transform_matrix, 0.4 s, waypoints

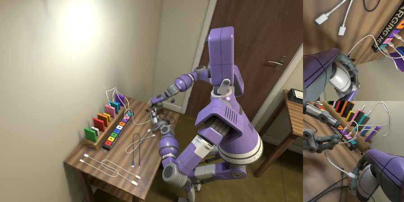R 476 -124 48, 4 1 -100, 93 37 4, 0, tips 17 35 106, 19 55 108, 6 45 63, -10 43 56. L 461 -17 114, 67 -67 32, -18 27 95, 19, tips 15 -29 124, 24 -63 125, 6 -64 125, -10 -40 66. Base. Camera 182 872 1049, 24 -71 -66, -92 -38 8
right matrix: -0.369 0.929 0.035 0.476 0.929 0.369 0.012 -0.124 -0.002 0.037 -0.999 0.048; gripper: 0.000; thumb: 0.017 0.035 0.106; index: 0.019 0.055 0.108; middle: 0.006 0.045 0.063; ring: -0.010 0.043 0.056
left matrix: 0.719 -0.180 0.671 0.461 0.692 0.273 -0.668 -0.017 -0.064 0.945 0.321 0.114; gripper: 0.019; thumb: 0.015 -0.029 0.124; index: 0.024 -0.063 0.125; middle: 0.006 -0.064 0.125; ring: -0.010 -0.040 0.066
base: 0.000 0.000 0.000

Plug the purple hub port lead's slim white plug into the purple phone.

right matrix: -0.723 0.690 0.028 0.488 0.691 0.723 0.024 -0.100 -0.004 0.036 -0.999 0.082; thumb: 0.019 0.048 0.099; index: 0.021 0.043 0.100; middle: 0.006 0.044 0.063
left matrix: 0.719 -0.180 0.671 0.461 0.692 0.273 -0.668 -0.017 -0.063 0.945 0.321 0.114
